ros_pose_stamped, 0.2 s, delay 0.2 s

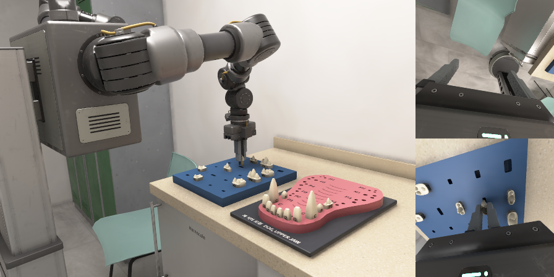R 565 -74 65, 0 0 -100, 100 -7 0, 12. L 414 457 268, 0 0 -100, 0 -100 0, 110. Base. Camera -233 -853 400, 62 75 -23, 76 -65 -5
right_pose: {position: {x: 0.5648, y: -0.0739, z: 0.0650}, orientation: {x: 0.732, y: 0.682, z: 0.001, w: 0.002}}
right_gripper: {position: 0.0120}
left_pose: {position: {x: 0.4137, y: 0.4571, z: 0.2677}, orientation: {x: -1.000, y: 0.001, z: 0.000, w: 0.000}}
left_gripper: {position: 0.1100}
base: {forward: 0.0000, left: 0.0000, turn_left: 0.000}

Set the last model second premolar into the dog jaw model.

right_pose: {position: {x: 0.5489, y: -0.1169, z: 0.0993}, orientation: {x: 0.808, y: 0.589, z: 0.002, w: 0.000}}
right_gripper: {position: 0.0000}
left_pose: {position: {x: 0.4135, y: 0.4571, z: 0.2680}, orientation: {x: -1.000, y: 0.001, z: 0.000, w: 0.000}}
